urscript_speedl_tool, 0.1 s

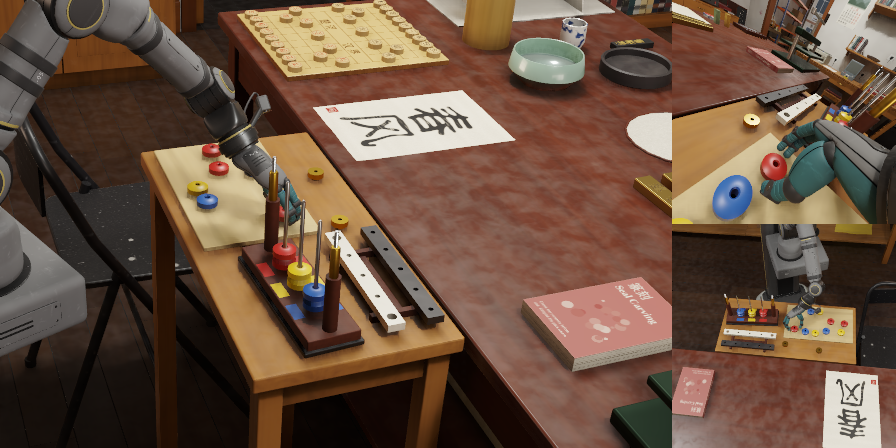R -25 918 1510, 27 95 18, 57 0 -82, 42, tips 12 12 104, 20 66 105, 5 66 105. Base. Camera 944, 3 53 85, 100 -6 0

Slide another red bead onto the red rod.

speedl(in_tool([0.001, -0.002, 0.004, 0.00, 0.00, 0.00]), a=5)
rq_move(152)
set_thumb([0.000, 0.010, 0.000])
set_index([0.000, -0.012, 0.000])
set_middle([0.000, -0.010, 0.000])
set_base([0.000, 0.000, 0.00])
